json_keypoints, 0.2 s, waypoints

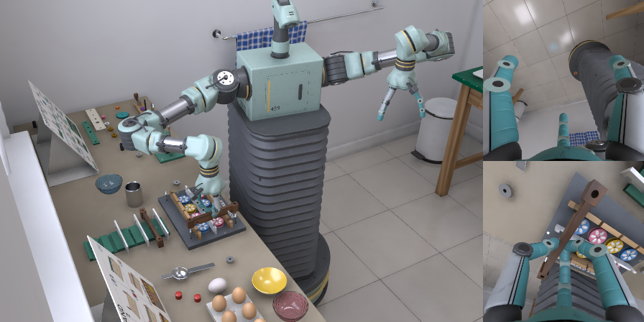R 375 -359 98, 4 1 -100, -98 -17 -4, 4, tips 0 -15 146, 8 5 144, -3 5 145. L 358 288 354, 0 0 -100, 34 -94 0, 142, tips 0 82 147, 71 -41 147, -71 -41 147. Base. Camera 1670 -656 1200, -79 24 -56, 30 95 -1
{"right": {"points": [370.6, -360.2, 218.2, 387.0, -357.0, 98.8, 363.1, -361.1, 97.9], "thumb": [0.0, -15.3, 145.8], "index": [7.6, 5.1, 143.5], "middle": [-3.1, 5.1, 145.0]}, "left": {"points": [358.5, 288.3, 474.1, 385.7, 212.3, 353.9, 330.6, 364.7, 354.2], "thumb": [0.0, 82.0, 146.6], "index": [71.1, -41.0, 146.5], "middle": [-71.1, -41.0, 146.5]}, "base": [0.0, 0.0, 0.000]}

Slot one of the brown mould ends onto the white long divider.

{"right": {"points": [368.3, -358.0, 213.8, 387.7, -356.0, 94.7, 363.3, -359.6, 93.3], "thumb": [0.0, 1.6, 136.9], "index": [-10.0, -5.1, 131.4], "middle": [16.2, -8.9, 128.6]}, "left": {"points": [358.3, 287.7, 474.4, 385.4, 211.6, 354.2, 330.3, 364.0, 354.5]}, "base": [0.1, -0.6, 0.000]}
